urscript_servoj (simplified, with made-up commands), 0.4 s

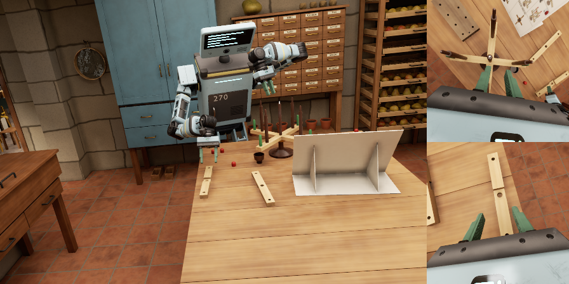R joints 62 23 -34 93 12 -89 -136, 641 -252 884, 58 -18 -79, -27 -96 2, 60. L joints 140 28 -94 102 -89 97 -81, 518 137 1152, 37 19 -91, 47 -88 1, 30. Torso joints 438. Base. Camera 2129 -456 1567, -92 15 -36, 20 97 -11
right: servoj([1.0886, 0.4008, -0.5848, 1.6260, 0.2120, -1.5471, -2.3661])
right: rq_move(116)
left: servoj([2.4443, 0.4944, -1.6466, 1.7840, -1.5607, 1.7002, -1.4077])
left: rq_move(185)
set_torso([0.438])
set_base([0.000, 0.000, 0.0000])

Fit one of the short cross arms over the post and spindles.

right: servoj([1.0478, 0.4041, -0.5962, 1.6006, 0.1932, -1.4742, -2.3454])
set_base([0.000, 0.000, -0.0002])
